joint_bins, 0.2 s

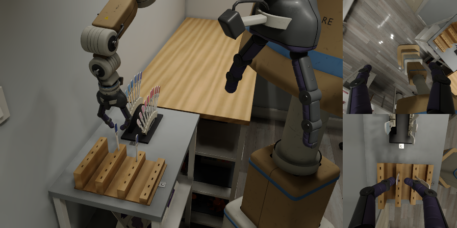R joints 77 37 -114 71 -67 -2 -9, 376 -400 153, -12 -12 -98, -70 71 0, 19, tips 0 -18 146, 0 17 146. L joints 134 18 -108 97 -83 41 -106, 369 178 536, 0 0 -100, 0 -100 0, 126, tips 0 75 146, 0 -74 147. Torso joints 724. Base. Camera 672 441 770, -43 -72 -54, -87 50 2

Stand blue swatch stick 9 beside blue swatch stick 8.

128 128 128 128 128 128 128 34 128 130 128 128 126 128 128 128 128 128 128 128 128 255 128 128 128 128 128 128 128 128 128 128
